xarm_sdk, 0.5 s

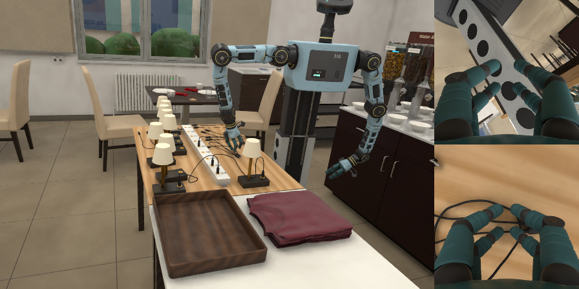R -27 -378 839, -15 30 -94, 89 45 0, 8, tips 18 -12 131, 19 13 131, -19 12 131, -19 -12 131. L -27 223 667, -10 -77 -63, 66 -53 53, 17, tips 19 17 131, 19 -17 131, -19 -16 131, -19 17 131. Base. Camera 1550 -751 1465, -92 16 -36, 14 99 7
right.set_servo_cartesian([-26.6, -378.3, 839.4, -179.8, -19.7, 116.6])
right.set_gripper_position(62)
right.move_thumb(18.4, -11.7, 131.2)
right.move_index(18.6, 12.6, 130.9)
right.move_middle(-18.6, 12.2, 131.2)
right.move_ring(-18.6, -12.1, 131.2)
left.set_servo_cartesian([-26.8, 223.1, 667.3, 140.0, 34.1, 26.4])
left.set_gripper_position(131)
left.move_thumb(18.6, 16.8, 131.2)
left.move_index(18.6, -16.6, 131.1)
left.move_middle(-18.6, -16.5, 131.0)
left.move_ring(-18.6, 16.7, 131.1)
base.move(0.0, 0.0, 0.0)

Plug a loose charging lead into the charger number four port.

right.set_servo_cartesian([-26.8, -377.9, 834.0, -179.9, -19.7, 116.5])
right.set_gripper_position(0)
right.move_thumb(18.4, -9.7, 130.6)
right.move_index(18.6, 9.9, 130.9)
right.move_middle(-18.6, 9.7, 130.5)
right.move_ring(-18.6, -10.5, 130.4)
left.set_servo_cartesian([-27.0, 222.9, 667.4, 140.0, 34.1, 26.4])
left.set_gripper_position(134)
left.move_thumb(18.6, 16.4, 130.7)
left.move_index(18.6, -17.2, 130.6)
left.move_middle(-18.6, -16.8, 131.1)
left.move_ring(-18.6, 16.5, 131.1)
base.move(0.1, 0.1, 0.0)
